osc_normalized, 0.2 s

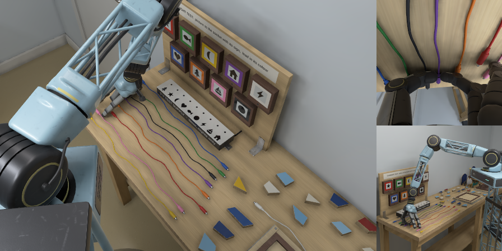R 734 -110 7, 22 29 -93, -56 82 12, 4, tips 0 -16 158, 30 116 164, 0 12 160, -30 116 164. Base. Camera -302 -284 1156, 60 -6 -80, -10 -99 0

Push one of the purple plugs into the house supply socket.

[0.000, 0.000, 0.000, 0.000, 0.000, 0.000, 1.00, 0.000, 0.007, -0.005, 0.000, -0.030, 0.020, 0.000, 0.000, 0.000, 0.000, -0.030, 0.020, 0.000, 0.000, 0.000]
